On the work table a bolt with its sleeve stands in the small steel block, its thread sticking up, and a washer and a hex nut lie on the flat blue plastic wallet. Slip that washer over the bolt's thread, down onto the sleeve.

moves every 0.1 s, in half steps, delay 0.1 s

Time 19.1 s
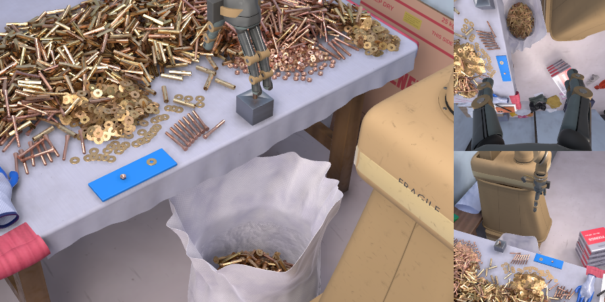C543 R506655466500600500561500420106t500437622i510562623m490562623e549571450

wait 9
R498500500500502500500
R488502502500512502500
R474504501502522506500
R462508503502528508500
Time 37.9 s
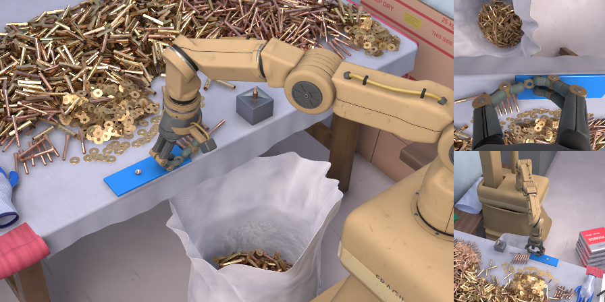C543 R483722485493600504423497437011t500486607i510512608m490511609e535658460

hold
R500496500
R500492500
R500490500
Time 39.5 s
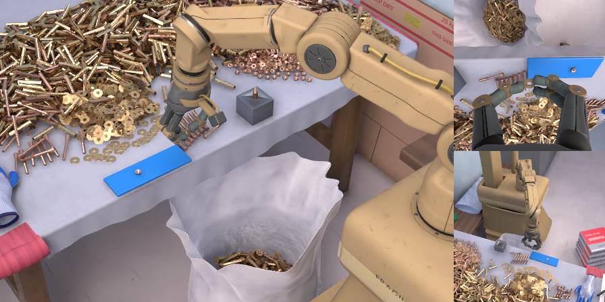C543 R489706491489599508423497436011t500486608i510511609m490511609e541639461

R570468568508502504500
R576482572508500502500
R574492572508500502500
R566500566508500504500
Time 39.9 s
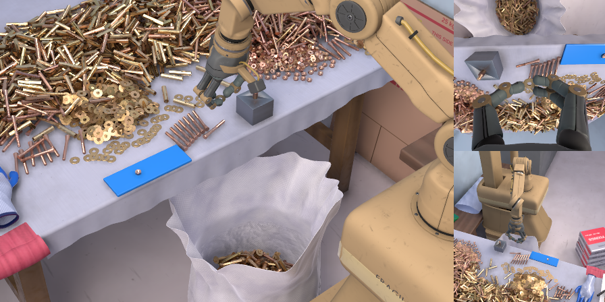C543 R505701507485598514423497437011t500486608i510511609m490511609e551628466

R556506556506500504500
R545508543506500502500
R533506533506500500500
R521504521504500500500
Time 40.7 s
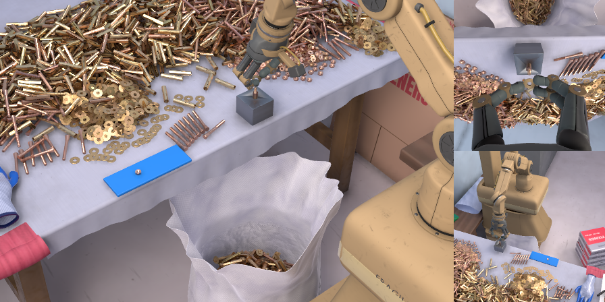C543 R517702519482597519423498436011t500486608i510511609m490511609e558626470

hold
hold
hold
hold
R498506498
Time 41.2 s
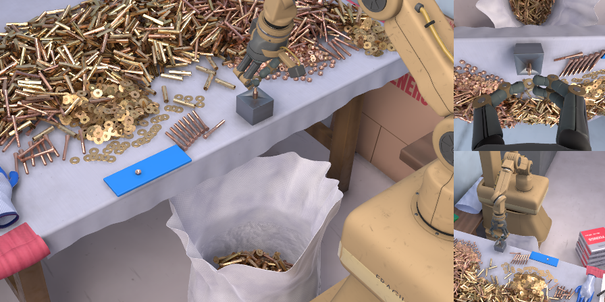C543 R517703519482597519423498436010t500486608i510511609m490511610e558626470

R498514498
R498518500
R498516500
R498510500
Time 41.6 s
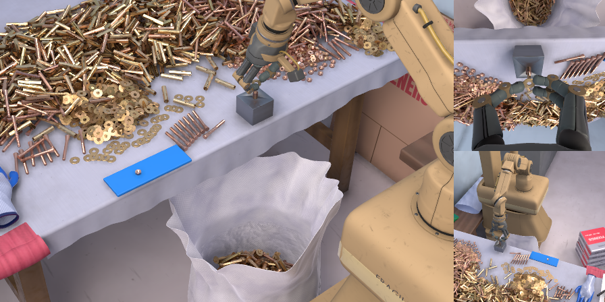C543 R517706519482597519423498436010t500486608i510511609m490511610e557628471

R498508500
R500506498
R500504498
R498502500
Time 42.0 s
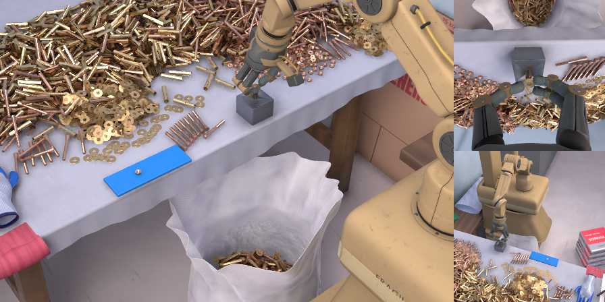C543 R517707519482597519423498436010t500486608i510511609m490511610e557628471

R496502502
hold
R498502502
R498502502498500498500
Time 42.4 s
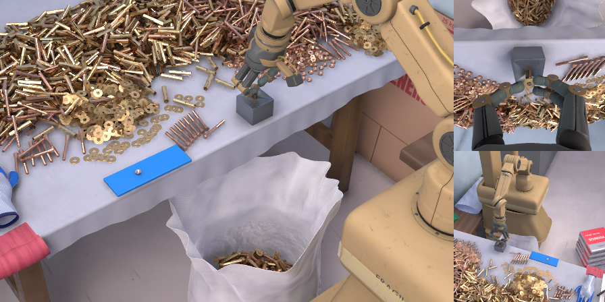C543 R517707519482597519423498436010t500486608i510511609m490511610e557629472

R496502500496500496500
R498500500494500496500
R502500500492500494500
R502502500492500492500
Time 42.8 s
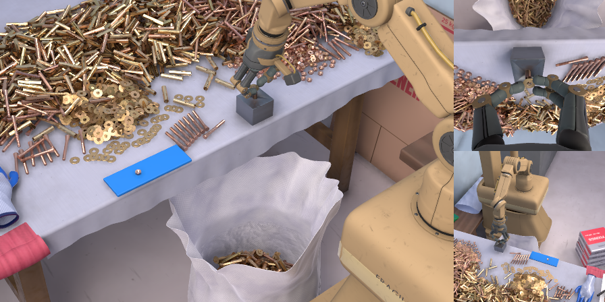C543 R516708519485598515423498436010t500486608i510511609m490510610e556632473

R498504498492500492500
R498502496494500496500
R500500498
hold
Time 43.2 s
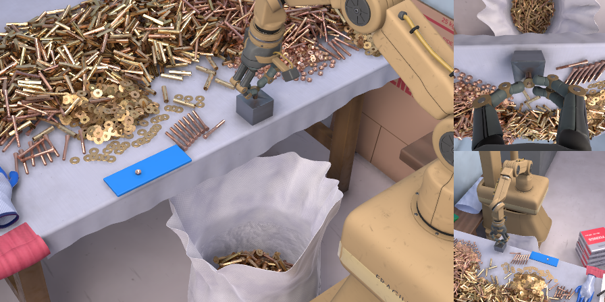C543 R517708519489599510423498437010t500486608i510511609m490510610e555634474

hold
R498504500494500494500
R500508500490500490500
R500508498490500492500
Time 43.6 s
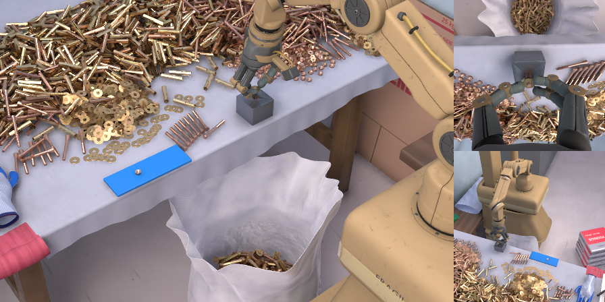C543 R517709519492599507423498437010t500486608i510511609m490510610e553638476

R500506498494500496500
R498504498496500498500
hold
R500500500
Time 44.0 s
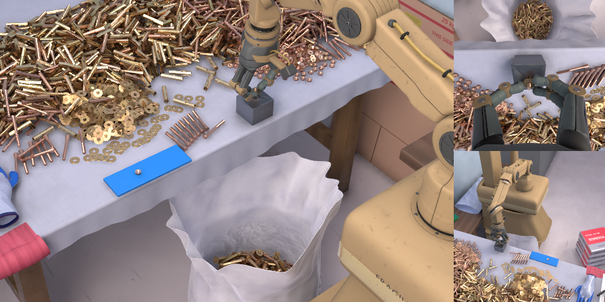C543 R517710519495600502423498437010t500486608i510511609m490510610e552642477

hold
hold
Rt500502500i500498499m500497498
Rt500501500i500499500m500499500
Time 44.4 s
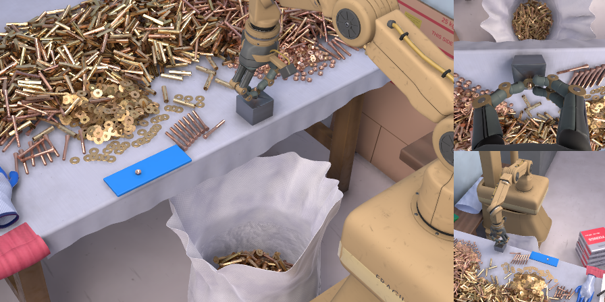C543 R517710519495600502423498437010t500486608i510511609m490510610e553642477

Rt500499500i500501500m500501500
Rt500499499i500502500m500502500
Rt500497500i500503500m500503500
Rt500494500i500507500m500508500
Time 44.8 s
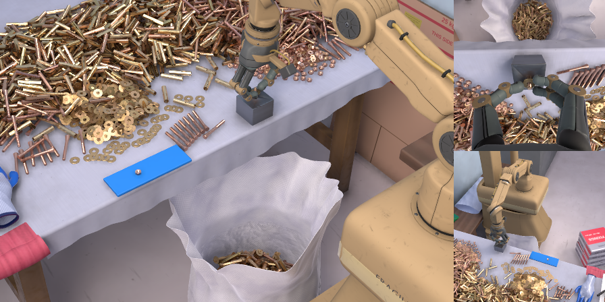C543 R517710519495600502423498437012t500485608i510512609m490511610e553642477

Rt500496500i500506500
hold
Rm500502499
hold
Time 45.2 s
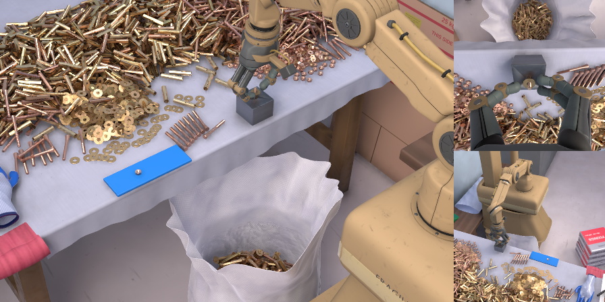C543 R517710519495600502423498437023t500481608i510518609m490518609e553642477

R498498498
R498488498
R500474498
R502456496
R504438494
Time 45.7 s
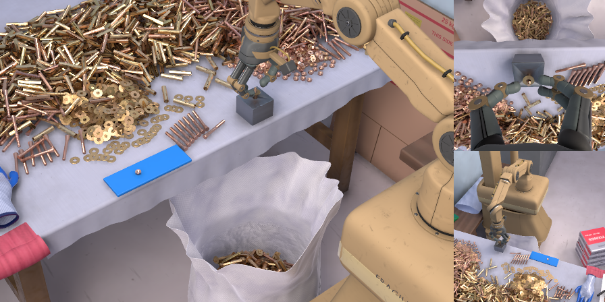C543 R517706518495600502423498437023t500481608i510518609m490518609e553639476

R508432488
R510436484
R510452484
R508468488
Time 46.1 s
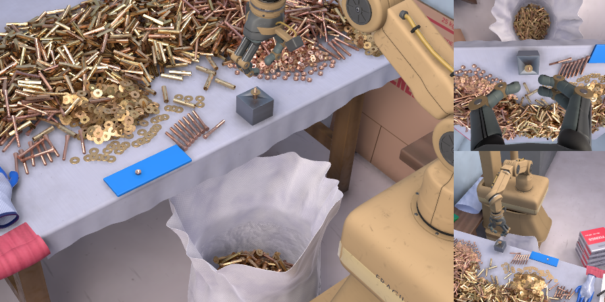C543 R519692516495600503423498437023t500481608i510518609m490518609e556631473

R504484492
hold
hold
hold
R500500500
